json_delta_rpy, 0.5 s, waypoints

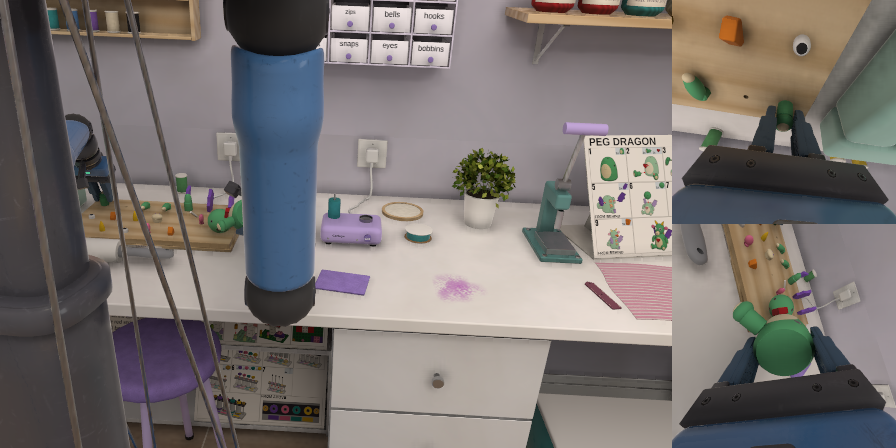R 538 27 111, 60 65 -46, 60 2 80, 71. L 658 484 50, 42 8 -91, -20 98 0, 24. Base. Camera -530 -437 626, 88 21 -42, 25 -97 4

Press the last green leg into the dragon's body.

{"right": {"position": {"x": -0.4, "y": -0.2, "z": 1.1}, "rotation": {"roll": 0.1, "pitch": -0.2, "yaw": 0.0}, "grip": 0.65}, "left": {"position": {"x": -4.4, "y": -17.6, "z": 38.1}, "rotation": {"roll": -2.1, "pitch": 0.7, "yaw": 2.0}, "grip": 0.00}, "base": {"forward": -0.1, "left": 0.0, "turn_left": 0.0}}
